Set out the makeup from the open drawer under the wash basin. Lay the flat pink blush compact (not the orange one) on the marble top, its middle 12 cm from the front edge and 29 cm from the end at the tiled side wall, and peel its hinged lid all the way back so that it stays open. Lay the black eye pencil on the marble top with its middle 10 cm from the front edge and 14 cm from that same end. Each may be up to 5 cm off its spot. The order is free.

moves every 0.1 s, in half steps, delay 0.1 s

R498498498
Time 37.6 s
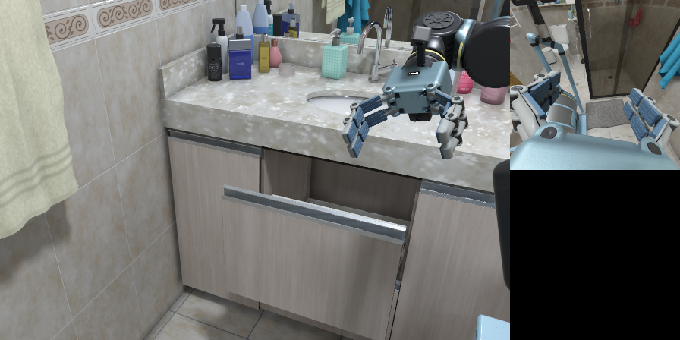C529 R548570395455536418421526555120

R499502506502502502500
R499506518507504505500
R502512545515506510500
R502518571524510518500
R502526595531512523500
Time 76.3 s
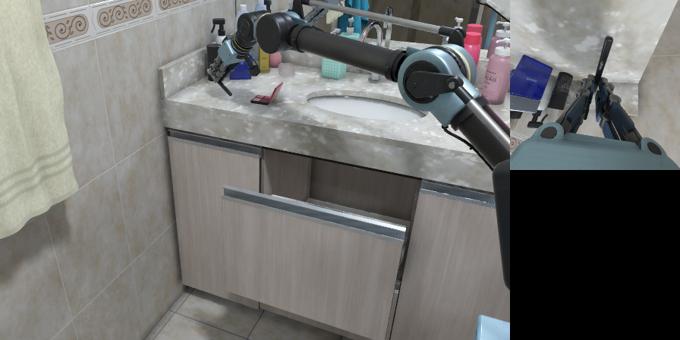C529 R472614610453568556423500436010

R498522500
R496522501
R495522503
R495524503
R496524501
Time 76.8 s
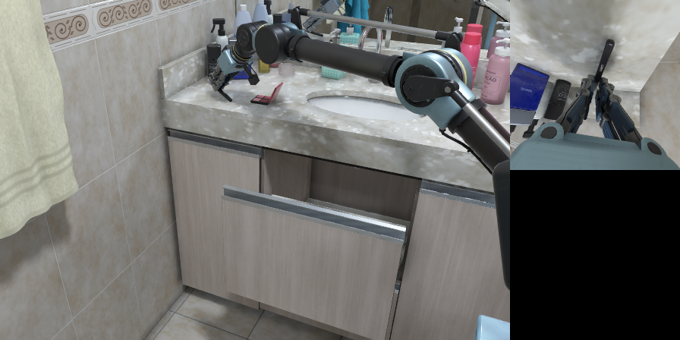C529 R471620611453569556423500436010

R498520500
R498516500
R498510498
hold
R498502498502500500525
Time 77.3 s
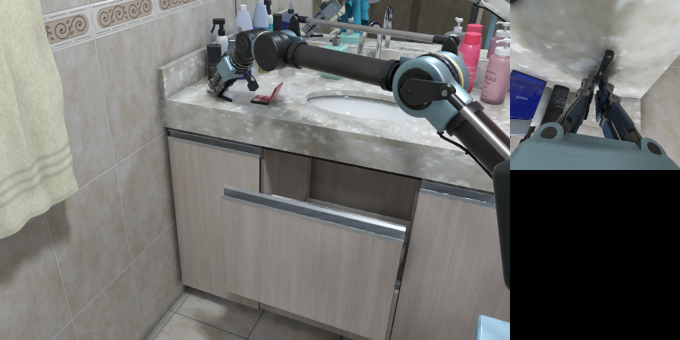C529 R471624612453569556423500436010

R498502498500500500500
hold
hold
hold
hold
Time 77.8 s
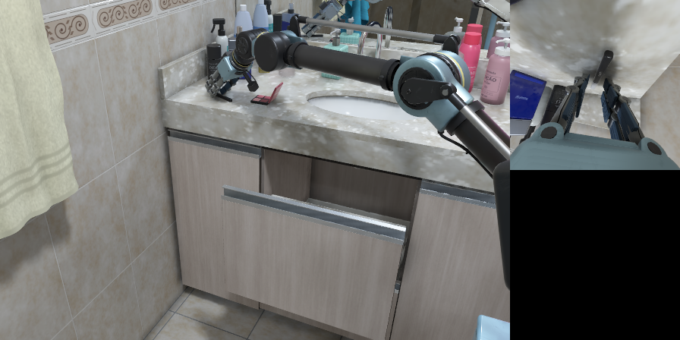C529 R471624611453569556423500436034

R500494498
R503484494
R508462489
R513446482498500498513
R520432471495500495500
R530424460491500493527
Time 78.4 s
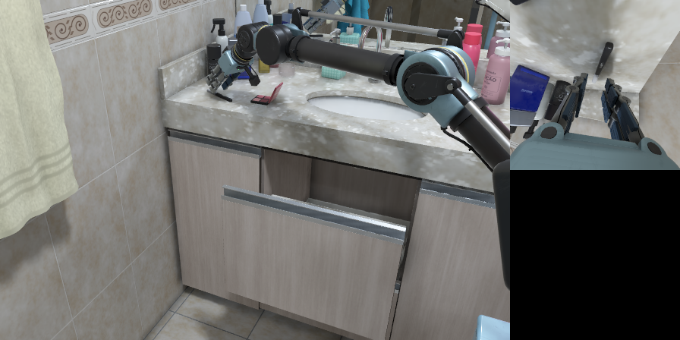C529 R473616609454570555423500436039

R538418451489500490500
R540418449488500488514
R538420449486500488500
R538426451485500490508
R528442462489500492500
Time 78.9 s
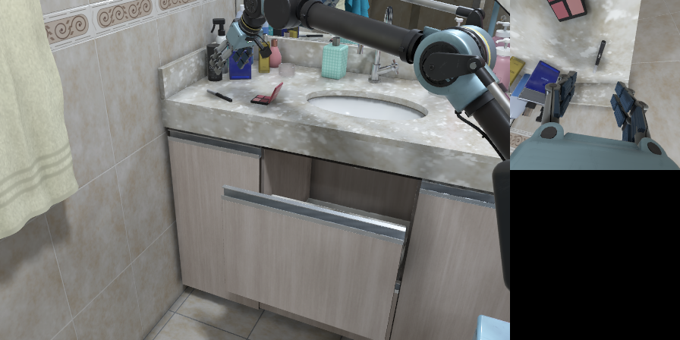C529 R483597597461579547423500436077

R518462474495500495500
R508482487
R503492494500500498500
hold
hold
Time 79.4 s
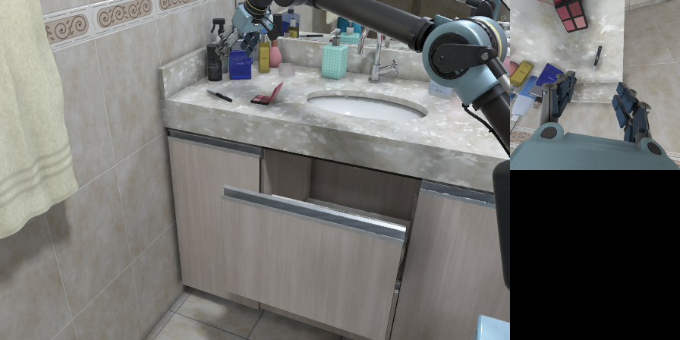C529 R486590593463582544424501436080

hold
hold
hold
hold
hold
